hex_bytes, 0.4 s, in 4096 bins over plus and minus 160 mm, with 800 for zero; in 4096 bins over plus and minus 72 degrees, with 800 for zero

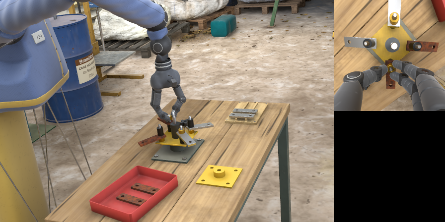R -76 689 1674, 0 100 0, -94 0 -35, 7, tips 0 -15 175, 15 17 178, -15 12 176. Base. Camera 816, -5 37 93, 99 12 0

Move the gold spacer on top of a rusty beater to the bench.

76C9165D57F97FC801FFF8007C882480083D81D80082F811800800800
